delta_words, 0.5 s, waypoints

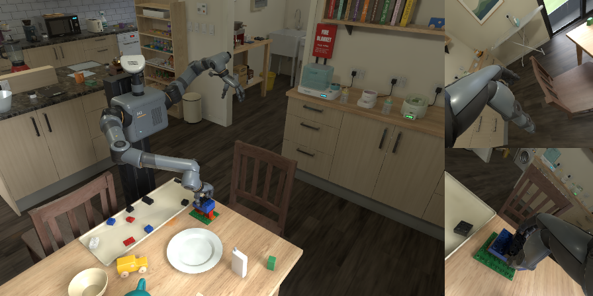R -92 1005 1146, 0 100 0, 59 0 81, 57, tips 18 11 124, 27 85 125, 6 84 124, -14 43 56. L 59 674 1667, 1 100 0, -91 1 42, 96, tips 17 13 122, 29 -106 123, 6 -107 125, -18 -107 121. Base. Camera 1106, 0 52 85, 100 0 0

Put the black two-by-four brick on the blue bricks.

R right 1 down 8 near 1 tipaway 0 close 15t503540489i498478497m500479494r500500500 L right 0 B500500500
